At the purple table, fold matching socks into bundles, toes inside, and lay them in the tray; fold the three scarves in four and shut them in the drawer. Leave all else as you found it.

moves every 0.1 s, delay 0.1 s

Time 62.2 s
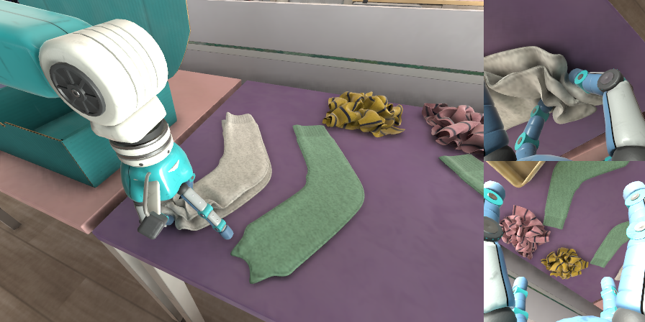C542 R616476293501600500407500537126t500427623i572500623m500572623r428500623e631453229 L472566299503600504454505412021t500514623i596500608m500480623r404500609e401499313 E522542

Lt500494500m500499500
Lt500494500m500499500
Lt500494499
Lt500494499
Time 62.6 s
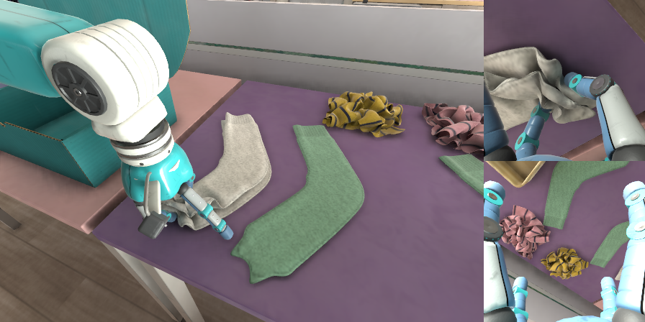C542 R616476293501600500407500537126t500427623i572500623m500572623r428500623e631453229 L472566299502600503454504411015t500508624i596500608m500480623r404500609e401498313 E522542

Lt500494499
Lt500495500
Lt500494500m500499501
Lt500496497m500505498
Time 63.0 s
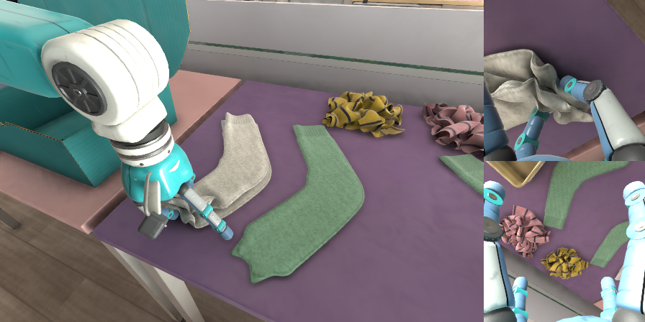C542 R616476293501600500407500537126t500427623i572500623m500572623r428500623e631453229 L472566299502600503454504411011t500504624i596500608m500479623r404500609e401499313 E522542

Lt500488491i497500503m500517492r502500501
Lt500480484i495500504m500529483r504500504
Lt500477481i495500504m500533478r506500505
Lt500497498i501500499m500504499r497500497
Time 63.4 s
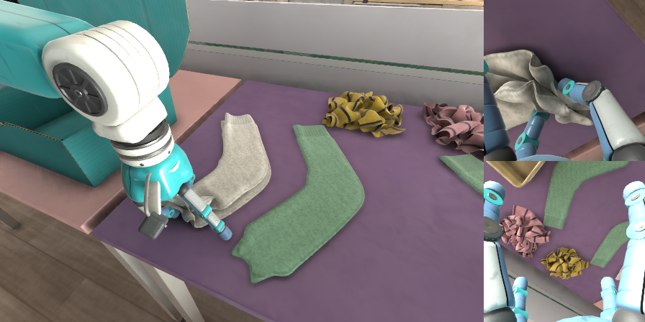C542 R616476293501600500407500537126t500427623i572500623m500572623r428500623e631453229 L472566299502600503454504411006t500501622i593500611m500482621r407500612e401499313 E522542

Lt500488492i501500500m500516493r498500498
Lt500480485i496500503m500527484r501500501
Lt500478482i495500504m500530480r505500504
Li494500505
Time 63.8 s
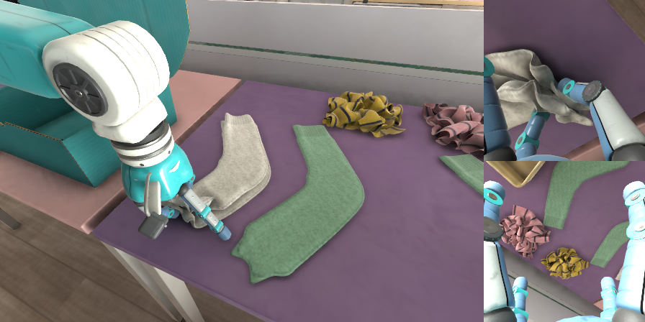C542 R616476293501600500407500537126t500427623i572500623m500572623r428500623e631453229 L472566299502600503454503411006t500501622i591500613m500482621r407500612e401499313 E522542

Li498500502r505500504
Li499500501m500529481r506500504
Li499500501
hold
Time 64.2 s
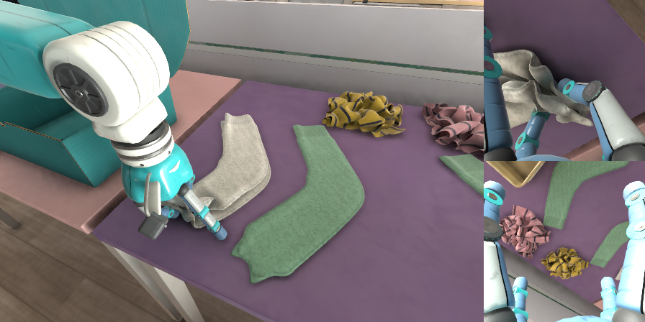C542 R616476293501600500407500537126t500427623i572500623m500572623r428500623e631453229 L472566299502600503454503412005t500501622i586500617m500482621r414500617e401499313 E522542

Lr503500502
Li499500500r504500502
hold
Lr502500501
Lr503500501
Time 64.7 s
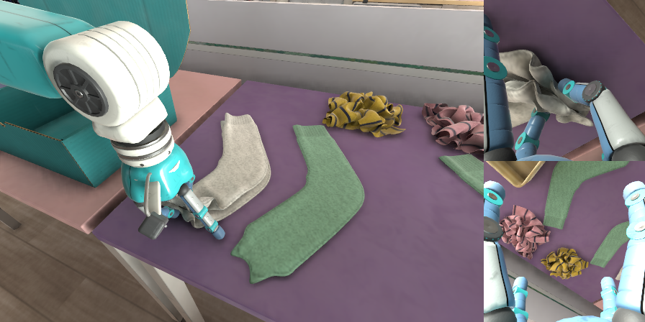C542 R616476293501600500407500537126t500427623i572500623m500572623r428500623e631453229 L472566299502600503454503412005t500501622i582500620m500482621r420500620e401499313 E522542

Lr503500501
hold
Lr503500501
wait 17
L500495501
L501491502
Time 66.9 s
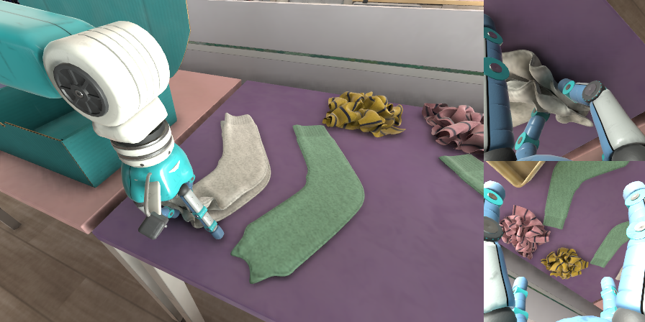C542 R616476293501600500407500537126t500427623i572500623m500572623r428500623e631453229 L472566299502600503454503412005t500501622i580500620m500482621r425500622e401499313 E522542

L503489502
L503488502
L504487503
L504486504499500501500e505490507
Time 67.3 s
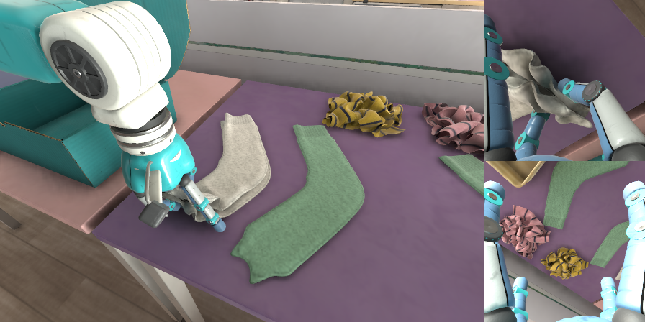C542 R616476293501600500407500537126t500427623i572500623m500572623r428500623e631453229 L473562300502600503454503412005t500501622i580500620m500482621r425500622e402497314 E522542

L506485505498500501500
L506485506
L507485506498500501500
L508486507497500501500
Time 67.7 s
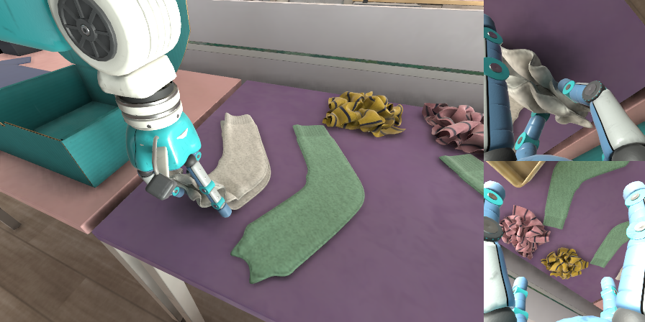C542 R616476293501600500407500537126t500427623i572500623m500572623r428500623e631453229 L475556302501600501453501411005t500501622i580500620m500482621r425500622e404493317 E522542

L509488508497499501500
L509489509496499502500
L509490508496499502500
L510490509496499501500
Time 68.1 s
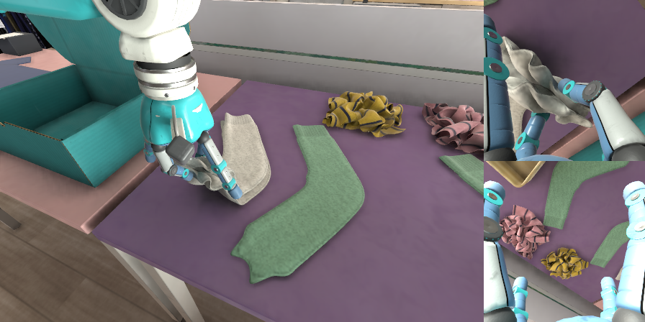C542 R616476293501600500407500537126t500427623i572500623m500572623r428500623e631453229 L479551306498600496454495411005t500501622i580500620m500482621r425500622e408490319 E522542

L510490509496499501500
L510491510496499502500
L510493511496499502500
L510495512496499502500
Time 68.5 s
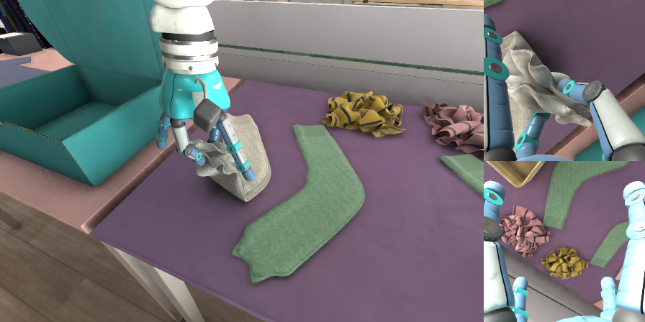C542 R616476293501600500407500537126t500427623i572500623m500572623r428500623e631453229 L483548310496599489456489411005t500501622i580500620m500482621r425500622e413488321 E522542

L510496512495499502500
L509496512495498502500
L509496512496498502500
L509498512496498502500
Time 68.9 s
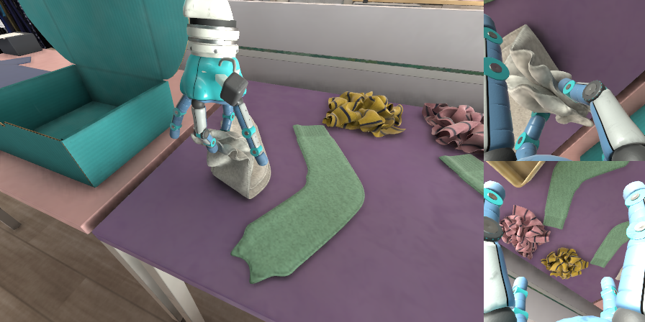C542 R616476293501600500407500537126t500427623i572500623m500572623r428500623e631453229 L488546316493598482458481411005t500501622i580500620m500483621r425500622e419487323 E522542

L509501512496499502500
L507504513496499502500
L507506513496499502500m500528482
L507506512496498502500
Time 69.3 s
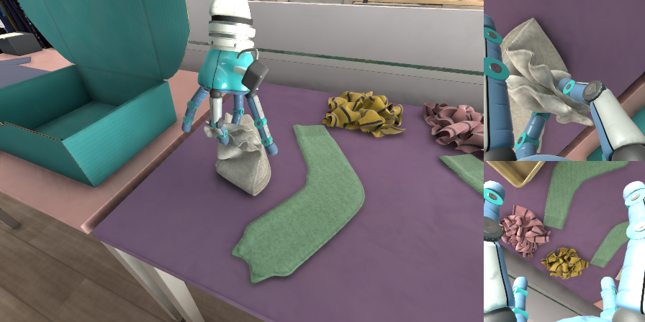C542 R616476293501600500407500537126t500427623i572500623m500572623r428500623e631453229 L492547322490596475460473412005t500502622i580500620m500483620r425500622e425488323 E522542

L507505512496498502500
L507506512496499502500
L505508511496499502500
L504510509497498502500
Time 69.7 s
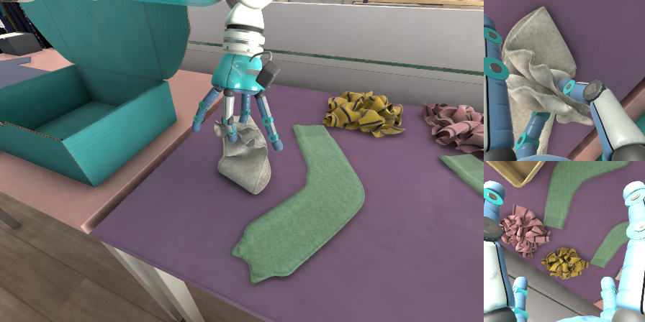C542 R616476293501600500407500537126t500427623i572500623m500572623r428500623e631453229 L495550327488594469463466413005t500502622i580500620m500483620r425500622e432489323 E522542

L504512508498498501500
L504512508498499501500
L504512508498499502500
L504511507498498502500
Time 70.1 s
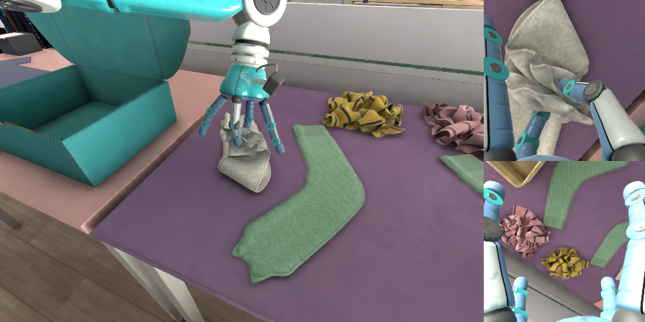C542 R616476293501600500407500537126t500427623i572500623m500572623r428500623e631453229 L497556331486592464466462414005t500502622i580500620m500483620r425500622e439491322 E522542

L502506504
hold
hold
hold
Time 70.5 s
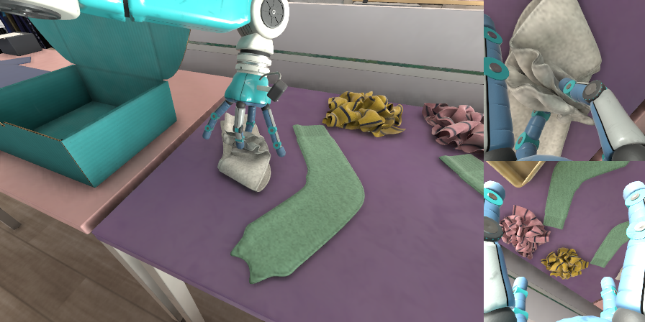C542 R616476293501600500407500537126t500427623i572500623m500572623r428500623e631453229 L498559334485591462468459414005t500502622i581500620m500483620r425500622e443492320 E522542

L500499499
hold
hold
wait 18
L500501500
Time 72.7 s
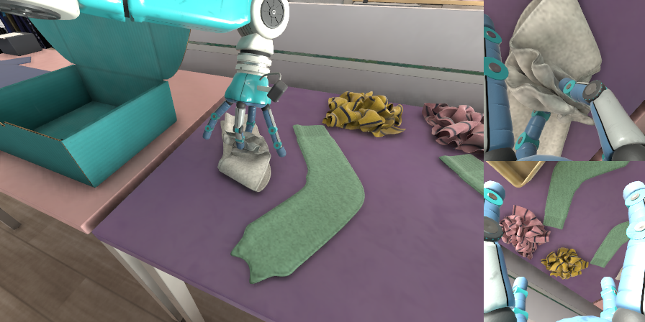C542 R616476293501600500407500537126t500427623i572500623m500572623r428500623e631453229 L498559334485591462468460414005t500502622i581500620m500483620r425500622e443492320 E522542

L501504500
L502505500
L502504500
L501502500
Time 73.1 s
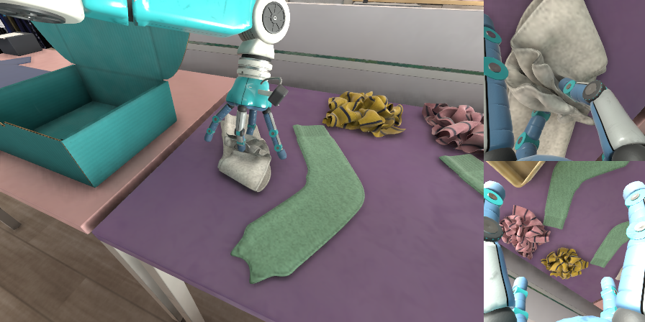C542 R616476293501600500407500537126t500427623i572500623m500572623r428500623e631453229 L499562334486591462468459414005t500502622i581500620m500483620r425500622e445493320 E522542

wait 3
Lt500481485m500525485r499500500
Lt500496494i505500496m500514494r492500496
Lt500515500i511500492m500497501r487500493
Lt500524501i516500488m500489503r482500488
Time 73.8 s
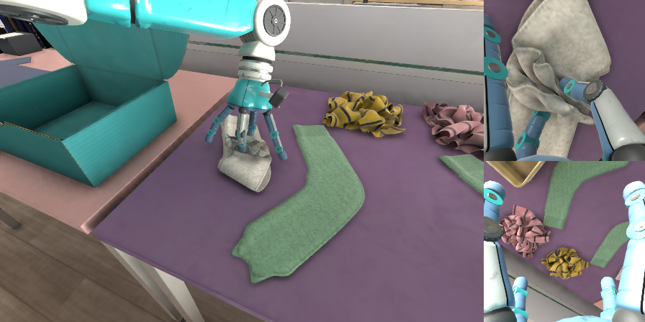C542 R616476293501600500407500537126t500427623i572500623m500572623r428500623e631453229 L499562334485591462468460414006t500503622i581500620m500484620r423500621e446494319 E522542

Lt500521501m500486504r487500491
Lt500514500r491500493
Lt500504500i503500497m500496501
Li501500499
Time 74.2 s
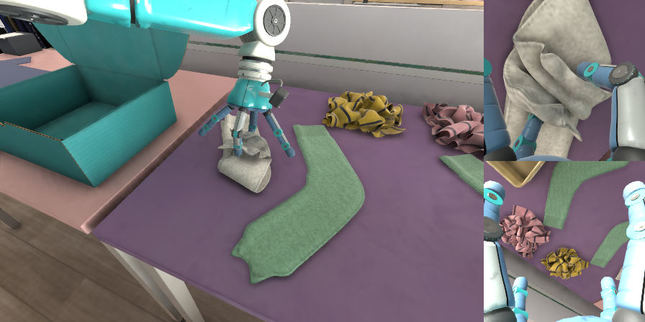C542 R616476293501600500407500537126t500427623i572500623m500572623r428500623e631453229 L499562334485591462468460414040t500527623i595500609m500473623r406500610e446494319 E522542

Lm500501500
hold
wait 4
L500494501
L500489502
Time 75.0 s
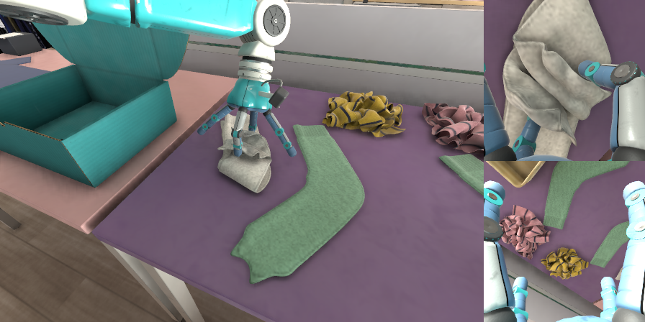C542 R616476293501600500407500537126t500427623i572500623m500572623r428500623e631453229 L499562334485591462468459414040t500527623i596500608m500473623r404500609e446494319 E522542

L500486503
L500487503
L501487503
L500487503
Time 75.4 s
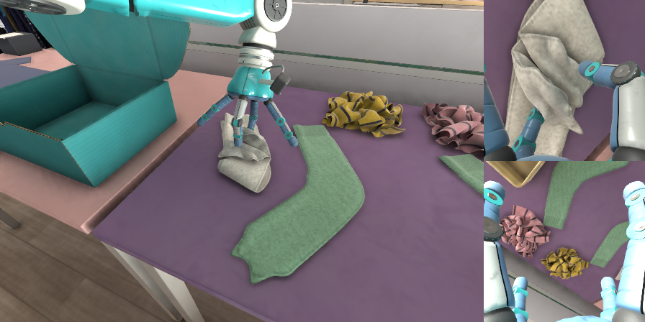C542 R616476293501600500407500537126t500427623i572500623m500572623r428500623e631453229 L499557336486591462468460414040t500527623i596500608m500473623r404500609e445491320 E522542

L499487505501499500500
L499487509504497499500
L497488514508494498500
L495489519511491498500e485489506
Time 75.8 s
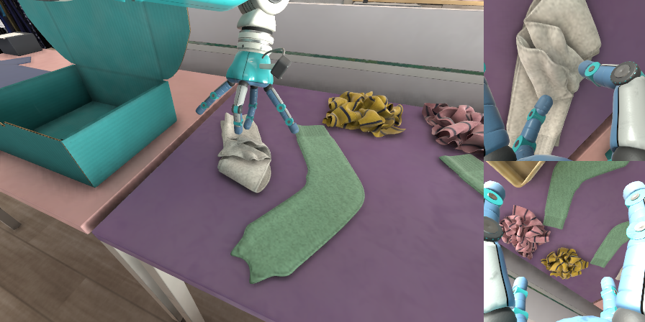C542 R616476293501600500407500537126t500427623i572500623m500572623r428500623e631453229 L499552340488593466470464412040t500527623i596500608m500473623r404500609e444489322 E522542

L494489520512490497500e483488506
L495489521512490497500
L495490521512489497500
L495489521513489498500
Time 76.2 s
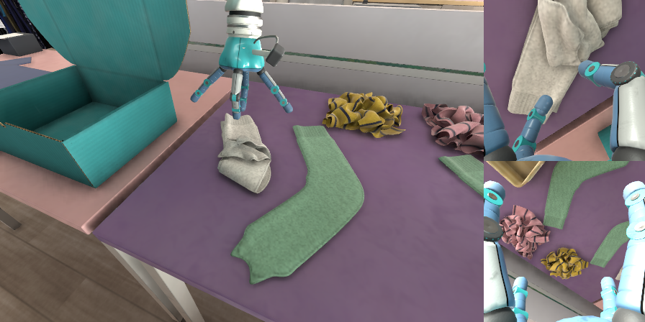C542 R616476293501600500407500537126t500427623i572500623m500572623r428500623e631453229 L497548349495598482484481403040t500527623i596500608m500473623r404500609e437484324 E522542

L494489521513490498500
L495489519512491497500
L497493511507494498500
L499497503
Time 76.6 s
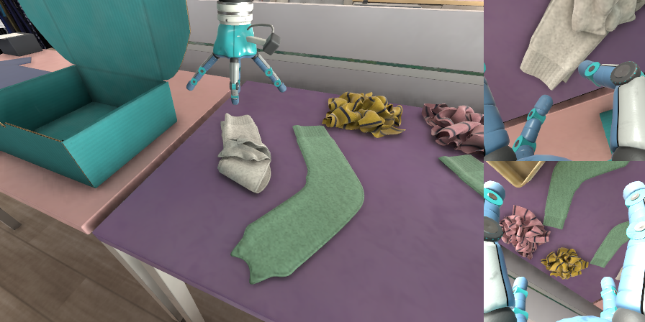C542 R616476293501600500407500537126t500427623i572500623m500572623r428500623e631453229 L495544359500600499498499400040t500527623i596500608m500473623r404500609e431481325 E522542

hold
hold
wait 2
L500501480504506499500t500501500m500499500
L501503461507513499500
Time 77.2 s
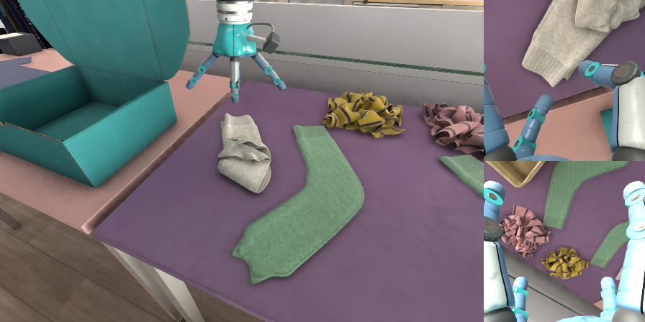C542 R616476293501600500407500537126t500427623i572500623m500572623r428500623e631453229 L495544359500600499499499400040t500527623i596500608m500473623r404500609e431481325 E522542

L500503454507515499500
L501503453507514498500
L501504454506514498500e487504498
L501504455506515499500e493502499
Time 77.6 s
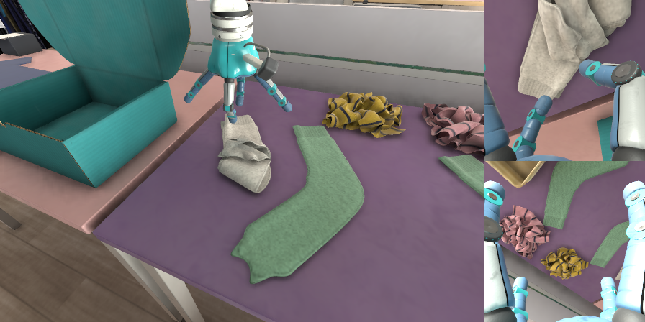C542 R616476293501600500407500537126t500427623i572500623m500572623r428500623e631453229 L496546341504599510479511403042t500528623i596500608m500472623r404500609e422484324 E522542

L501505456506514499500
L501506462506512499500
L500511474503507499500
L500517485
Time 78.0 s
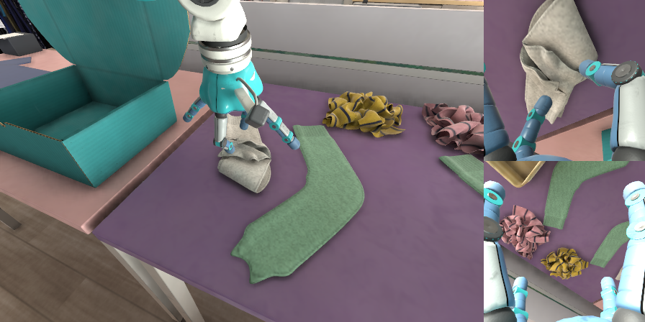C542 R616476293501600500407500537126t500427623i572500623m500572623r428500623e631453229 L496549323508598518459520411042t500528623i596500608m500472623r404500609e420485323 E522542

L499520491
L499518492500500500500
L499511495
hold
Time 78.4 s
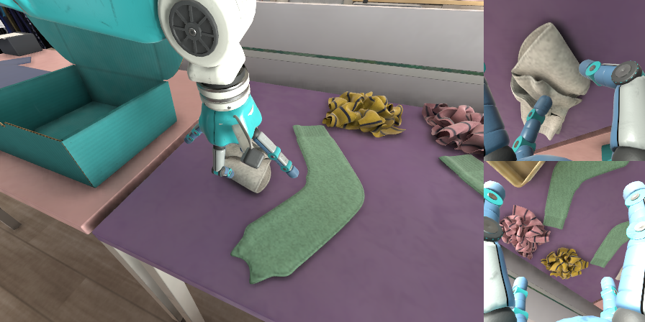C542 R616476293501600500407500537126t500427623i572500623m500572623r428500623e631453229 L496557317509598518458521412042t500528623i596500608m500472623r404500609e421491322 E522542

hold
L500498499
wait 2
L501503501t500498499m500504499
L501507502t500494498i497500502m500509497r502500502
